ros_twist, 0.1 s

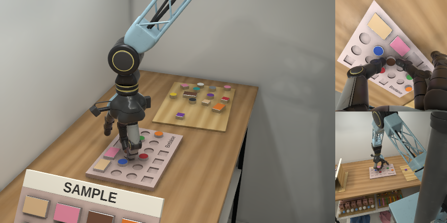R 768 112 38, 0 0 -100, 47 -89 0, 24, tips 0 -25 175, 30 108 169, 0 22 178, -30 108 169. Camera 584 1146 694, 7 -89 -46, -100 -9 3

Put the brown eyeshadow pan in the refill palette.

twist: {linear: {x: 0.000, y: 0.000, z: 0.000}, angular: {x: 0.00, y: 0.00, z: 0.00}}
gripper: {position: 0.024}
thumb: {thumb_x: 0.000, thumb_y: -0.020, thumb_z: 0.001}
index: {index_x: 0.000, index_y: 0.000, index_z: 0.000}
middle: {middle_x: 0.000, middle_y: 0.020, middle_z: 0.000}
ring: {ring_x: 0.000, ring_y: 0.000, ring_z: 0.000}
